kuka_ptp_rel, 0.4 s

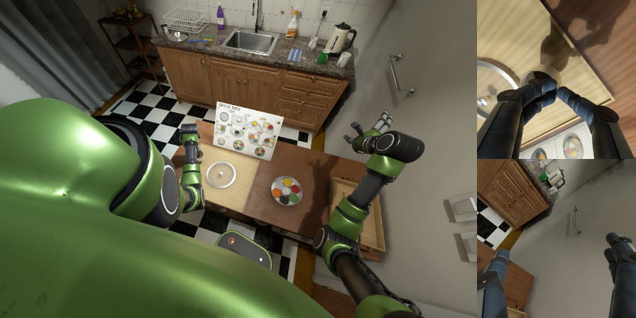R joints 0 23 115 16 -100 25, 718 -194 1251, 96 -3 -29, 24 -45 86, 126, tips 0 -75 146, 12 74 147, -12 74 147. L joints 39 11 86 -8 -66 -164, 459 535 890, -9 -12 -99, 59 79 -15, 0, tips 0 9 144, 12 -8 146, -12 -8 146. Torso joints 738. Base. Camera 94 35 1729, 45 25 -86, 49 -87 0

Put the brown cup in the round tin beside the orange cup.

L: PTP_REL {A1 -7.58, A2 -4.17, A3 8.25, A4 0.42, A5 -4.45, A6 -1.16}
L: GRIP(0.0)
